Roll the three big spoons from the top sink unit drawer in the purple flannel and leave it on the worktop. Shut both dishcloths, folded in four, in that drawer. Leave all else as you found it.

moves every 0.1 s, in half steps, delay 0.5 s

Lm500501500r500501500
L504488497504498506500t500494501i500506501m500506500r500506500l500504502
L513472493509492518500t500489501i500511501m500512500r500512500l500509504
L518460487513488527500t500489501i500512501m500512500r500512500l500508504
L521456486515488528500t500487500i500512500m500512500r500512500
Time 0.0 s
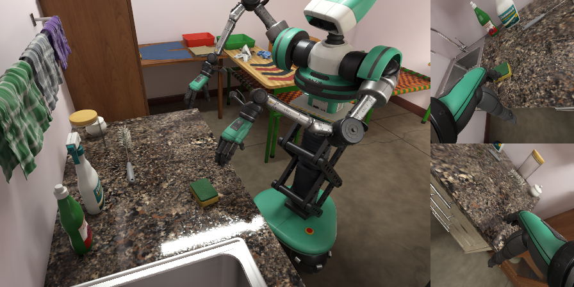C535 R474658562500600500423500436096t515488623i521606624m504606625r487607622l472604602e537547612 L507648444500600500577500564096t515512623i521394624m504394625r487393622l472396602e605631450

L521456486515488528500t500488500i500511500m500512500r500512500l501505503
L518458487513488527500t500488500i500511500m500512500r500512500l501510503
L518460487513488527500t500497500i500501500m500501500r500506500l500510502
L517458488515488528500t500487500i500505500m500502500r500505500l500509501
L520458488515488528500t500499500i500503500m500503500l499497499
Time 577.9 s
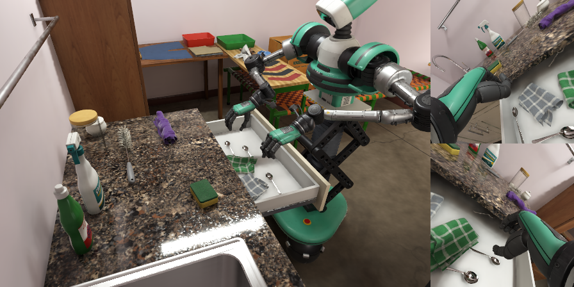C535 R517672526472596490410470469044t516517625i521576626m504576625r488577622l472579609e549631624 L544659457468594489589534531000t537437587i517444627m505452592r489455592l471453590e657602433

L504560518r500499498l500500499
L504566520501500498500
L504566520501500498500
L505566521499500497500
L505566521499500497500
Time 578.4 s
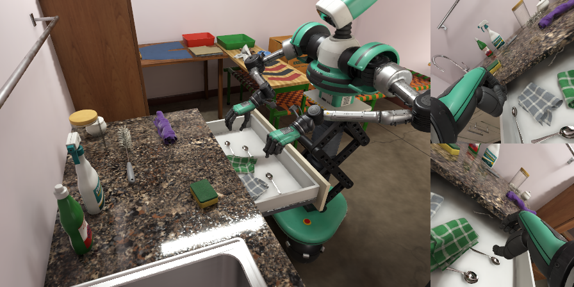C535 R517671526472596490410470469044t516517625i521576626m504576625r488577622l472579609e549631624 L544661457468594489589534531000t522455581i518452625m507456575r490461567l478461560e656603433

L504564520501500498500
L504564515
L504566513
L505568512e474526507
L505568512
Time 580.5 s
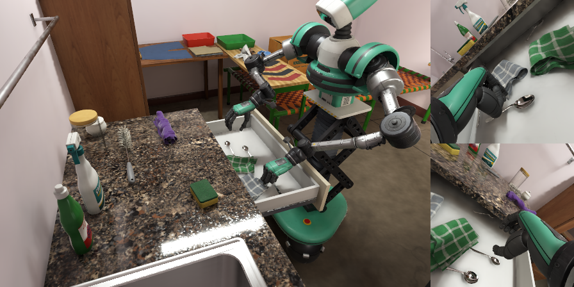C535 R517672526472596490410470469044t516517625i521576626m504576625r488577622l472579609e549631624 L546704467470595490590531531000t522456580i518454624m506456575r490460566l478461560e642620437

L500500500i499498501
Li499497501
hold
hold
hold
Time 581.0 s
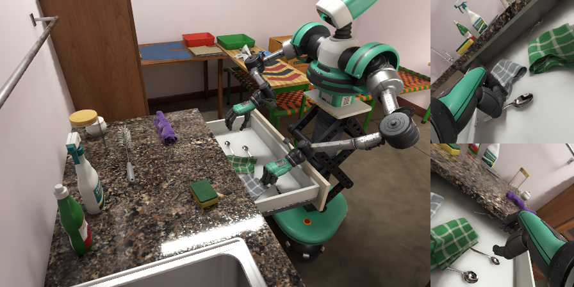C535 R517671526472595490410470469044t516517625i521576626m504576625r488577622l472579609e549631624 L547705467470595490590531531000t522456580i518454624m506456575r490460566l478461560e641621437

hold
L501500498
L502500496
L502500492
L503500490i500501500
L504500488
L504500488
L502500487
L501500489
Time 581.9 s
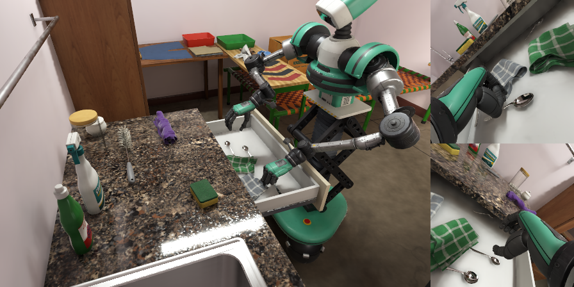C535 R517672526472596490410470469044t516517625i521576626m504576625r488577622l472579609e549631624 L547705467470595490590531531000t522456580i517451625m506456575r490460566l478461560e642621437

L501500489
L502500487
L502500487
L502500492
hold
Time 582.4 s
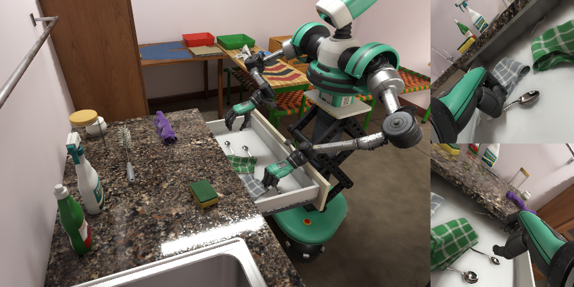C535 R517672526472596490410470469044t516517625i521576626m504576625r488577622l472579609e549631624 L547705464470595490590531531000t522456580i517452625m506456575r490460566l478461560e643620436

hold
L500486500502500496500
L498474499501500494500
L492468498501500494500
L489472495502500492500
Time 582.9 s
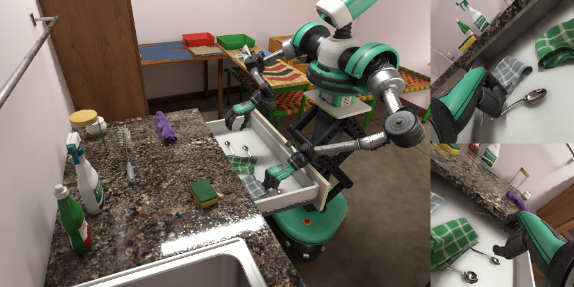C535 R517672526472596490410470469044t516517625i521576626m504576625r488577622l472579609e549631624 L548705461470595490590531531000t522456580i517452625m506456575r490460566l478461560e644619436

L484472492504500491500
L480472490505500489500
L480474490504500488500
L482476491504500488500
L489484495
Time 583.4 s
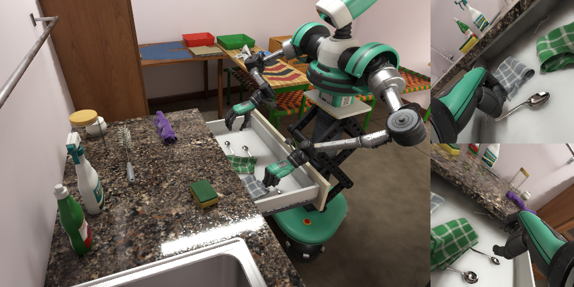C535 R517672526472596490410470469044t516517625i521576626m504576625r488577622l472579609e549631624 L547701461473596490591528531000t522456580i517452625m506456575r490460566l478461560e645617435

hold
hold
hold
L500500500
hold
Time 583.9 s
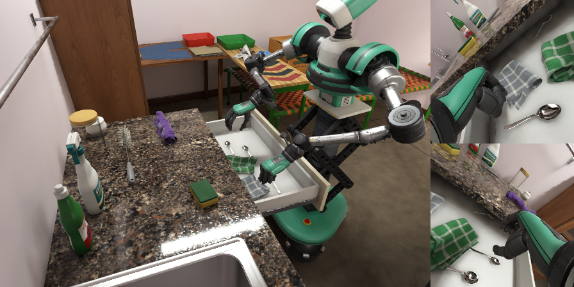C535 R517672526472596490410470469044t516517625i521576626m504576625r488577622l472579609e549631624 L543695458483598494593518532000t522456580i517452625m506456575r490460566l478461560e643613435

L499502497
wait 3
Lt499500502i500497501
Lt499502518i499483504m499499511r500501505l500500501
Lt496519538i500467504m498491531r499499524l501503514
Lt495542541i501456501m498463547r498473550l499490539
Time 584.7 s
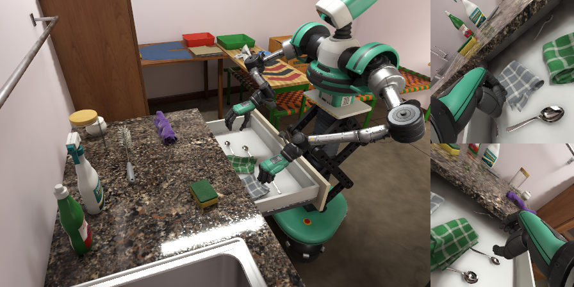C535 R517672526472596490410470469044t516517625i521576626m504576625r488577622l472579609e549631624 L542694458484598494593517532000t522456580i517452625m506456575r490460566l478461560e643613435

Lt495552526i504460497m498441539r497446551l494458547
Lt498538508i504474496m499446520r498436530l493437530
Lt499520499i503485496m501473503r500462509l495444506
Lt500508498m501489499r500482498l500475496
Lr500492498l501491496
Lm500496500l500495497
hold
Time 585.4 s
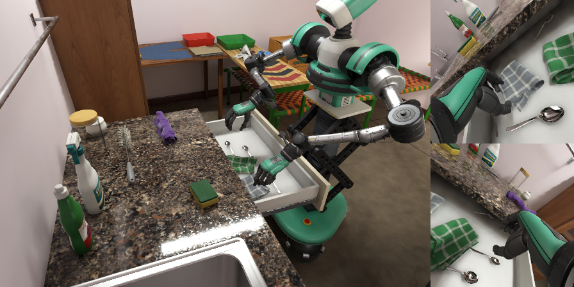C535 R517672526472596490410470469044t516517625i521576626m504576625r488577622l472579609e549631624 L542694458484598494593517532058t516491625i518409628m503426622r488439615l477453598e643613435

hold
hold
hold
hold
hold
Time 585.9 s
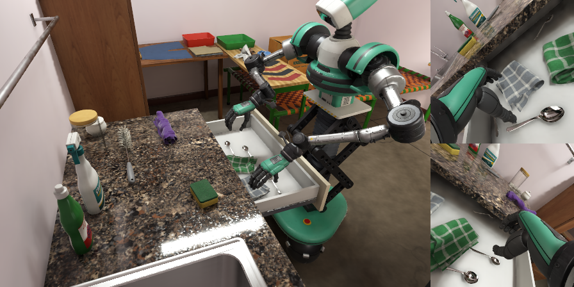C535 R517672526472596490410470469044t516517625i521576626m504576625r488577622l472579609e549631624 L542694458484598494593517532096t515512623i521395624m504394625r487395622l473399604e643613435

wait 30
L501502503501500498500t500491501i500508501m500504500r500505500l500503502
L501504503t500485501i500514501m500510500r500511500l500508504
L501506503t500483501i500515501m500512500r500513500l500510505
L501506503501500498500t499486500i500513500m500512500r500513500l500510504
L500506504t500486500i500513500m500512500r500513500l500511502
L500506504t500493500i500512500m500512500r500513500l500511501
L500506504499500497500t500493500i500505500m500512500r500511500l500506500
L501506503t500499500m500502500r500506500l500504500
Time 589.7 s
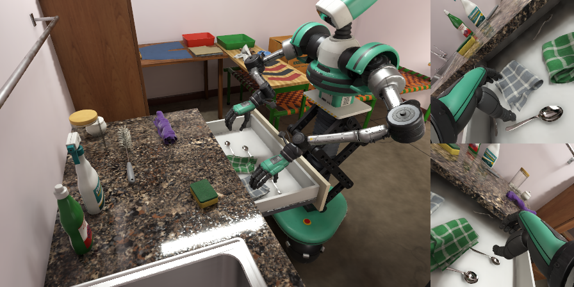C535 R517672526472596490410470469044t516517625i521576626m504576625r488577622l472579609e549631624 L543695458484599495593517533095t515508624i521399625m504396625r487396621l472398604e642613435

L501506503501500498500t500489499i500504500m499500500r500503500l500503500
L501506503t500499500i500502500m500502500
L499506502501500498500t500493500i500504500
L500506500t501482496i500511498m500509499
L500506500501500498500t500502500i501500500m500503500
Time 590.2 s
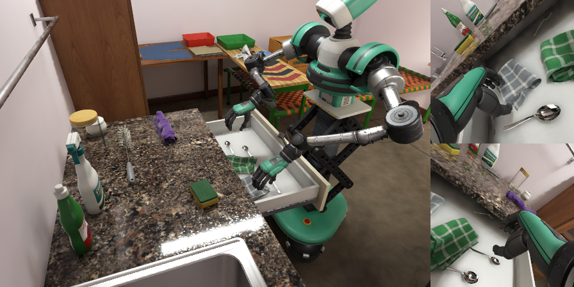C535 R517672526472596490410470469044t516517625i521576626m504576625r488577622l472579609e549631624 L543696459486599495593515533053t515487624i521421625m504417625r488419621l472417609e641614435

L499508502i500497500
L499508502501500498500
L499506502
L499506502501500498500
L499506502
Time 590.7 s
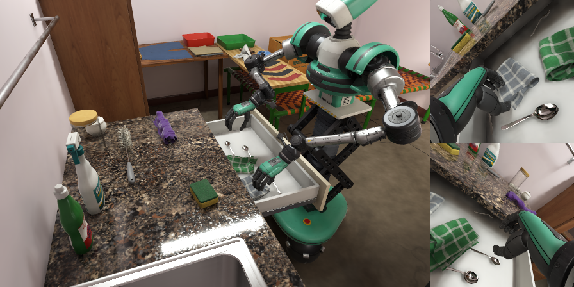C535 R517672526472596490410470469044t516517625i521576626m504576625r488577622l472579609e549631624 L543698459487599495594514533039t515477624i521426625m504421625r488422621l472420609e640615435

L500506500499500497500
L500506500
hold
hold
hold
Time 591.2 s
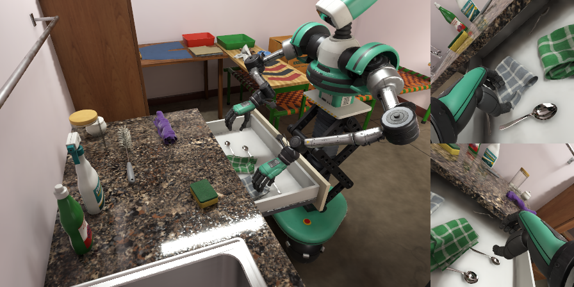C535 R517672526472596490410470469044t516517625i521576626m504576625r488577622l472579609e549631624 L542700460489599496594512533046t515483624i521423625m504423625r488422621l472420609e639616435

hold
hold
L500498500
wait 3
L500500500
L500504500
L499506502
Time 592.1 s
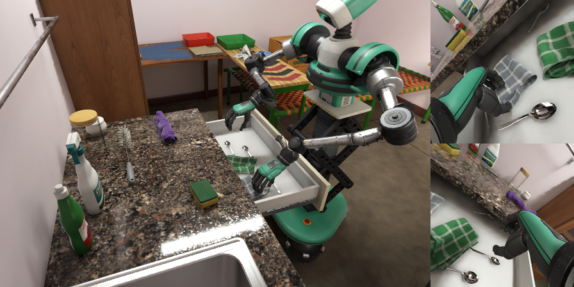C535 R517672526472596490410470469044t516517625i521576626m504576625r488577622l472579609e549631624 L542701460490599496594511533046t515483624i521423625m504423625r488422621l472420609e638616436

L499506502
L500506500
hold
L500504500
L500504500
L502504501
L502504501
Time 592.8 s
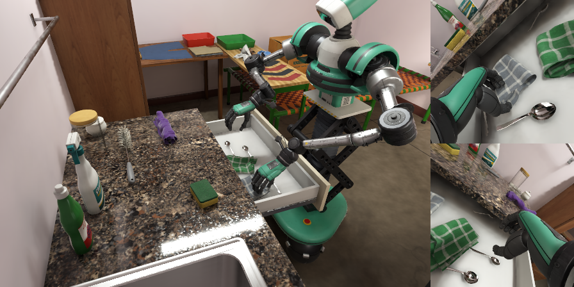C535 R517672526472596490410470469044t516517625i521576626m504576625r488577622l472579609e549631624 L542702460490599496594511533046t515483624i521423625m504423625r488422621l472420609e638617436

L500504500
L500504500
L500500500
Lt500500501
hold
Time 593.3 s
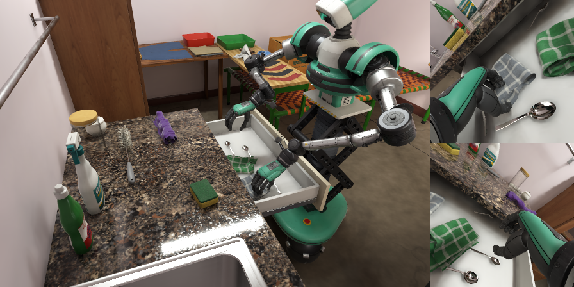C535 R517672526472596490410470469044t516517625i521576626m504576625r488577622l472579609e549631624 L542704460490599496594511533046t515483624i521423625m504423625r488422621l472420609e638617436

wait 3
L502500501502500501500t500498500i500502500m500502500r500503500l500502500
L504502500t501493499r500506500l500505500
L506502501501500503500t502481496i500509499m500505499r500506500l500506500
L505500503t503468490i500516497m500509498r500505500
L505500503498500504500t503464486i500520495m500511497r500504500l501504500
L505498503i500517496m500511498r500505500l501505500
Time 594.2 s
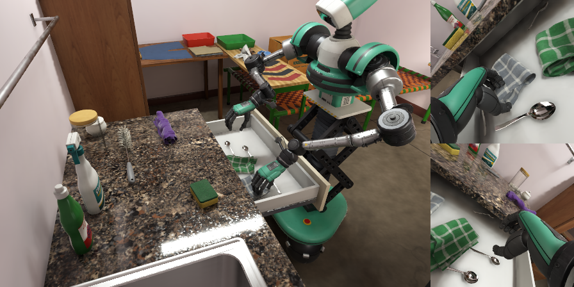C535 R517672526472596490410470469044t516517625i521576626m504576625r488577622l472579609e549631624 L542704460490599496594511533046t515483625i521423625m504423625r488422621l472420609e638617436

L505500503498500504500t501490497i500509498m500508499r500506500l500507500
L505500503t500500502i500507499r500507500l500507500
L508500502500500504500t500503504i499505499m500502501r500507500l500506500
L506498501500500504500t499506504i500503500r500506500l500506500
L504500502498500504500t499508504i500499501r500505500
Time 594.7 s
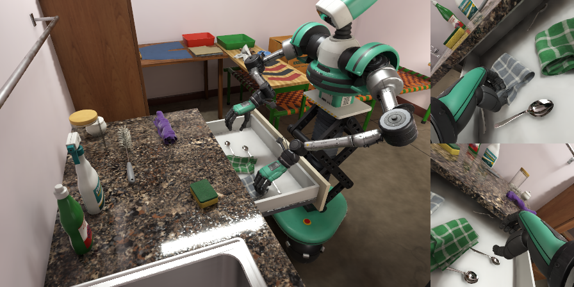C535 R517672526472596490410470469044t516517625i521576626m504576625r488577622l472579609e549631624 L544704460488599496594512533004t517454617i521438622m504432623r488429621l472427609e639618436

Lt500509504m500500501l500504500
Lt500509504i500498501r500502500
Lt500507503m500499501
Lt500505502i500498501r500501500
Lr500502500l500501500
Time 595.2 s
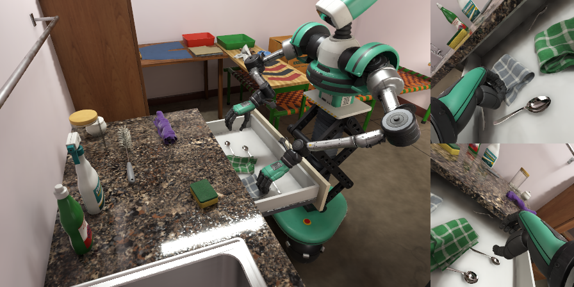C535 R517672526472596490410470469044t516517625i521576626m504576625r488577622l472579609e549631624 L545704461485599495593516533000t516451618i521442623m504439623r488438621l472436609e641618436

Lt500503501
hold
L500496500i500499501
L500480500502500496500t500502501i500498501m500499501r500498500l500498500
L496466503501500494500t500504501i500497501m500498501r500494500l500495500
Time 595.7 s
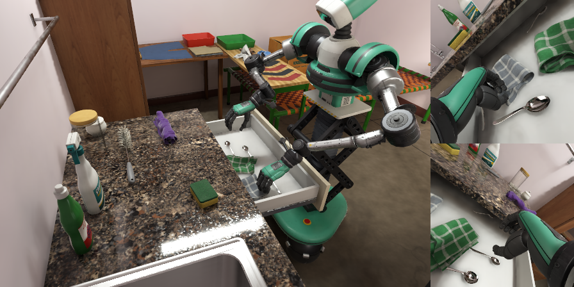C535 R517672526472596490410470469044t516517625i521576626m504576625r488577622l472579609e549631624 L545704461484599495593516533009t516463623i521440625m504439625r488442621l472440609e641618436

L485468512501500494500t500505501m500497501r500492500l500493500
L473480522501500494500t500504500i500498500m500498500l500494500
L466486528504500493500
L465490529504502493500
L465492529502500492500
L467494530501500494500
